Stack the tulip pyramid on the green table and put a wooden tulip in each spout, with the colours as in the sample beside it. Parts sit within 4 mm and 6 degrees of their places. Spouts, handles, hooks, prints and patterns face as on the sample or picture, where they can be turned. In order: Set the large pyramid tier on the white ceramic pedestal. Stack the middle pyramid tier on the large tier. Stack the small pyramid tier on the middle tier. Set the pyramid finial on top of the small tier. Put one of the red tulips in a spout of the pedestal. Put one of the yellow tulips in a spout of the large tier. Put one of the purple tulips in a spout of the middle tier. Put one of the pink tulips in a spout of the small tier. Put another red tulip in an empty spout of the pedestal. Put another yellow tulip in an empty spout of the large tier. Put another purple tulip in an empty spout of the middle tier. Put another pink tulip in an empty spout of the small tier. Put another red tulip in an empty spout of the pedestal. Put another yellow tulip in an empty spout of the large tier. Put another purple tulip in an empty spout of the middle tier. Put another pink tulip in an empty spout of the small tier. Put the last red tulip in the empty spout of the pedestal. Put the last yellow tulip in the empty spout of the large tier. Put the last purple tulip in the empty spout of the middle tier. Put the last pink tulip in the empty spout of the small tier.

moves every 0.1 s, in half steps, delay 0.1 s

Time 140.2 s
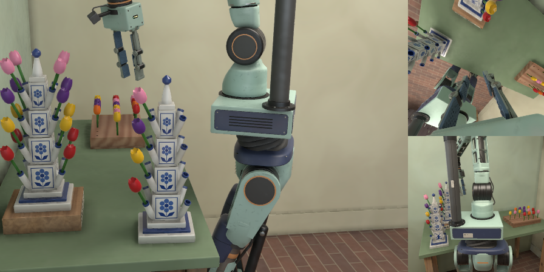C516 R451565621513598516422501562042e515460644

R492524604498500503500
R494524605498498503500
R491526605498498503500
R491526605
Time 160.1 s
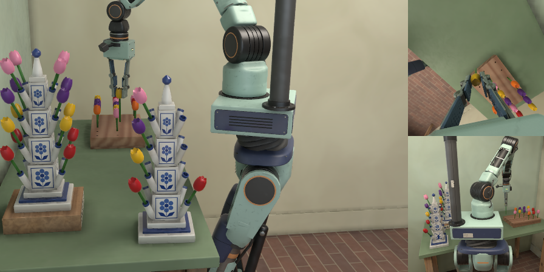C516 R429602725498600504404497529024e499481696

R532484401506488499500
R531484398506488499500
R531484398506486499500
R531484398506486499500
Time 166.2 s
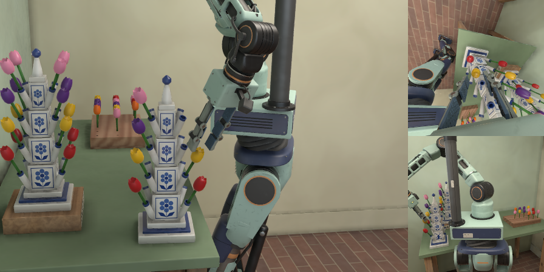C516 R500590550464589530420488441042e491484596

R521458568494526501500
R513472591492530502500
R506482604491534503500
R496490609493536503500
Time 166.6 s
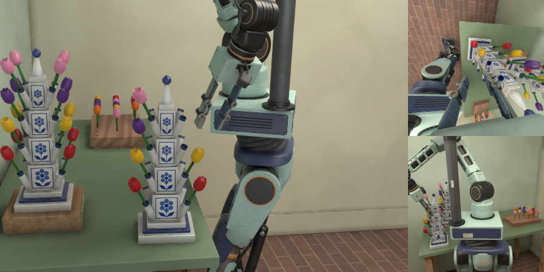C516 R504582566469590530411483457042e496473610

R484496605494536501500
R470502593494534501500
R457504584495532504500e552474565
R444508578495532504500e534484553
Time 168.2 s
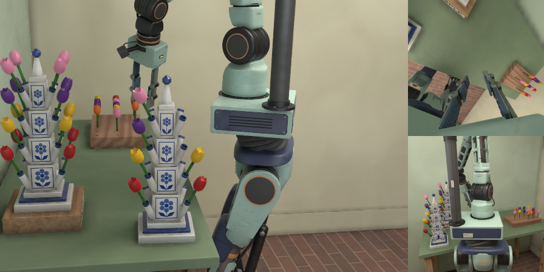C516 R456587641489594532420473553042e519459645

R464506602495530511500
R466508605495530511500
R470510608492530512500
R472510604492530512500
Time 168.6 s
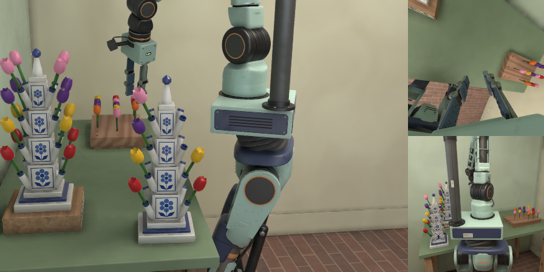C516 R449589663489595529436471571042e517459650

R471510606495532511500
R473510603493532510500e478512557
R472510604493532510500e480516564
R474510606493530510500
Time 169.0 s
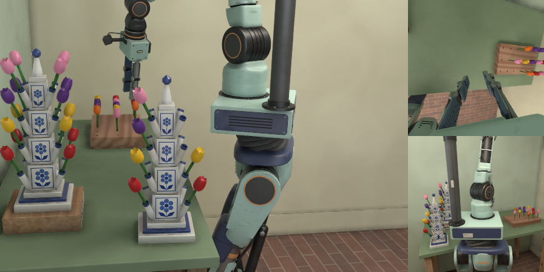C516 R443592686489596525458472586042e513461660

R473512603493530510500
R474512606493530510500
R475512604494530508500
R474512606493532507500
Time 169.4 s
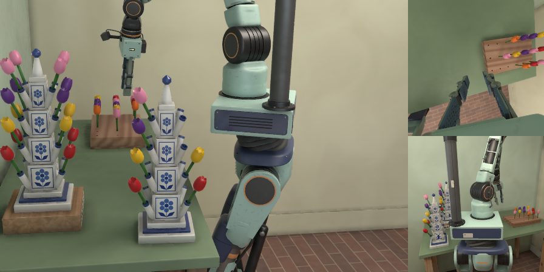C516 R437594709488597522480476595042e508466674

R474512606492532509500
R474512606492532509500
R475512604493532507500
R472512604493532507500e485548565
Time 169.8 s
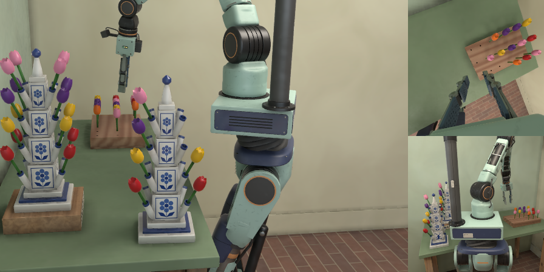C516 R431597732488598518505483598042e504474689

R473514603493532507500e486552563
R476514605493532507500e483558561
R476516602493530507500
R474520601493532507500
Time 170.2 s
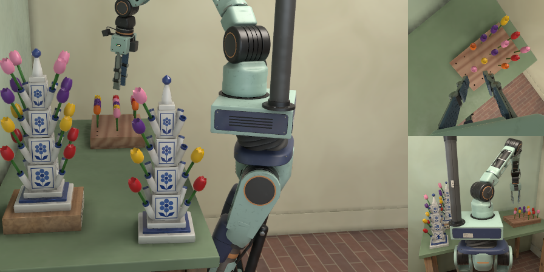C516 R426600754487598514529490595042e500486703

R474526601493532507500
R475536592494530505500
R479548580495528504500
R483552556497522505500
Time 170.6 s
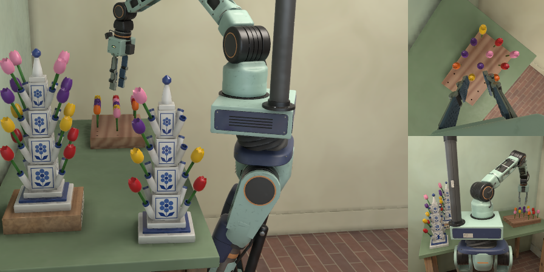C516 R421607775487599510551498586042e494503714

R492544529498512503500
R498526511502506501500
R497510501
hold
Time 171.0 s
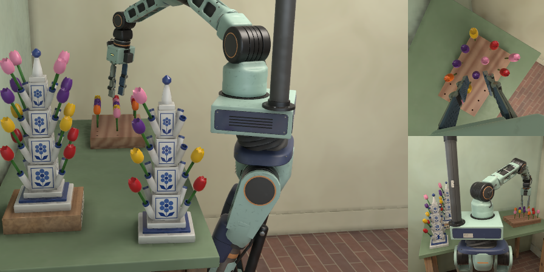C516 R419615781486599510559500581042e490515719

hold
hold
hold
R499514502
R499532502
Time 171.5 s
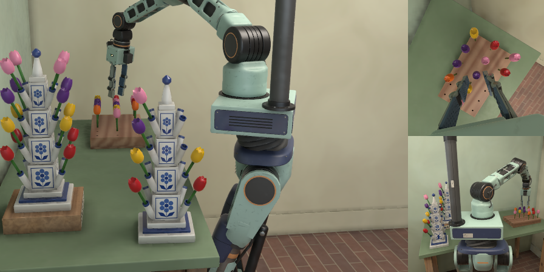C516 R419615781486598511558500581042e489515718

R500548500
R500552500
R500544500
R500532500
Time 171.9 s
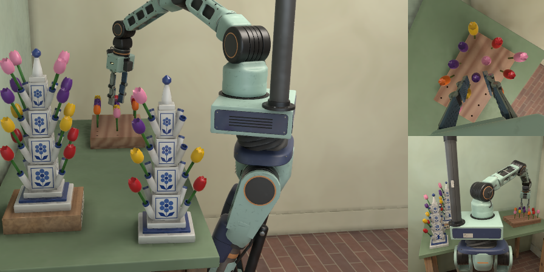C516 R419624781486598510558500581042e488520720

R500516500
hold
hold
R503500499499500502460
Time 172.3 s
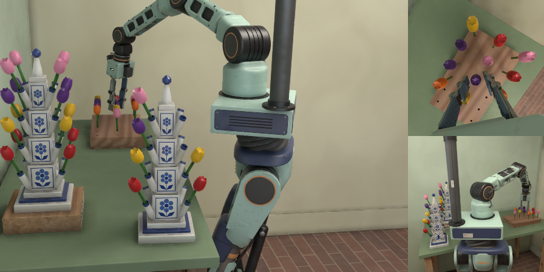C516 R419628781486598511558499581042e487522720

R503500499499500502460
R500500500500500500460
hold
hold
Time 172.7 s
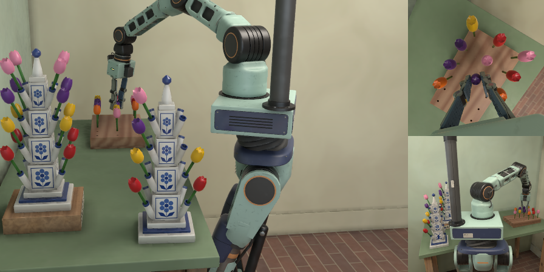C516 R419628781486598510558500581026e488522720

hold
hold
hold
hold
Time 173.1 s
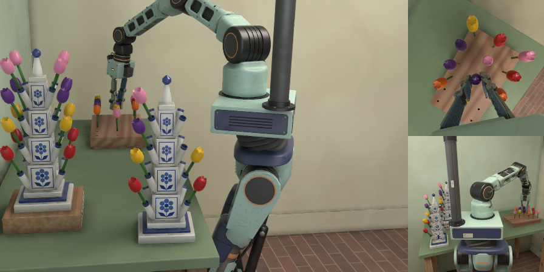C516 R419628781486598510558500581025e488522720

hold
Re508504506
Re514510512
hold
R500494500e512504508
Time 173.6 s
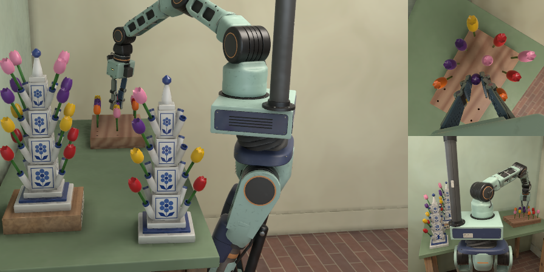C516 R419628781486598510558500581024e489523721

R500476500e508490503
R500452500
R500422500
R506404495501500498500
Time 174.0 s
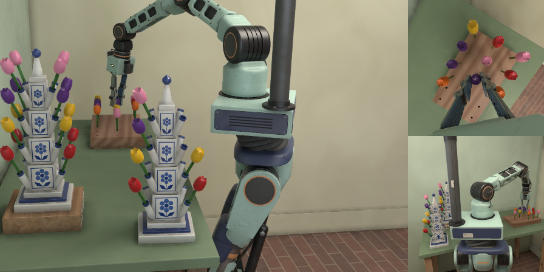C516 R419625781486598510558500581024e491520721

R520396482504498498500
R532404464506498499500
R540418445506498499500
R539436425507498497500
